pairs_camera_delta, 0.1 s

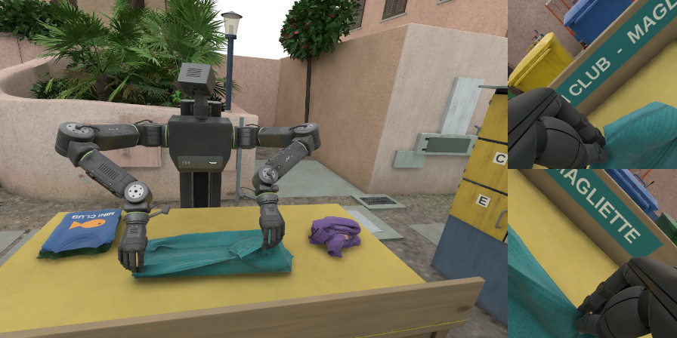R -315 270 680, -5 98 21, 23 22 -95, 0, tips 13 33 105, 18 45 106, 3 44 106, -11 39 102, -24 40 92. L 37 220 716, -4 98 17, -22 -17 96, 0, tips 12 -35 105, 18 -44 106, 3 -41 106, -11 -38 103, -24 -40 92. Base. Camera 1329, 7 -94 -32

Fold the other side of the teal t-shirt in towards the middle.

R: position x=-1 y=-5 z=+8 rotation rx=-1.8 ry=-0.5 rz=-0.5 thumb thumb_x=+7 thumb_y=+44 thumb_z=-32 index index_x=-4 index_y=-29 index_z=-16 middle middle_x=+1 middle_y=-14 middle_z=-8 ring ring_x=+0 ring_y=+0 ring_z=+0 little little_x=+0 little_y=+0 little_z=+0 | L: position x=-5 y=-15 z=+25 rotation rx=-2.3 ry=+0.0 rz=-0.5 thumb thumb_x=+9 thumb_y=-44 thumb_z=-32 index index_x=-4 index_y=+28 index_z=-16 middle middle_x=+3 middle_y=+14 middle_z=-9 ring ring_x=+0 ring_y=+0 ring_z=+0 little little_x=+0 little_y=+0 little_z=+0 | base forward=+0 left=+0 turn_left=+0.0
